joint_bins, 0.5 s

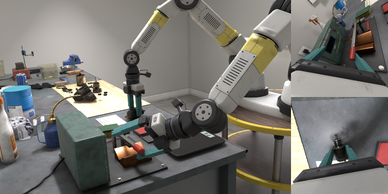R joints 19 34 -8 102 -5 40 -32, 557 -383 30, 0 0 -100, -18 98 0, 47. L joints 22 49 16 93 85 39 -20, 792 80 105, 58 -71 -40, -61 -5 -79, 110. Camera 1096 819 470, -43 -86 -27, -89 46 -6

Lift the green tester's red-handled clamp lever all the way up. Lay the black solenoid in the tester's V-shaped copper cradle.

128 128 128 127 128 129 128 86 107 97 127 124 111 118 179 255
